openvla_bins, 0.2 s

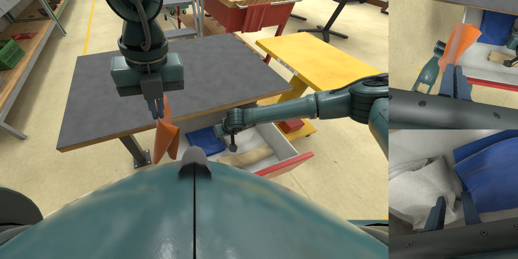R 137 22 678, -1 26 97, -96 26 -8, 28. L -83 -39 328, -7 59 80, 96 -17 21, 3. Base. Head 0 54. Camera 1223, 0 -58 -81

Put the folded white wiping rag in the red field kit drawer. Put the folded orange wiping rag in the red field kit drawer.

125 129 127 126 119 131 65 128 128 128 128 128 128 4 128 128 128 128 128
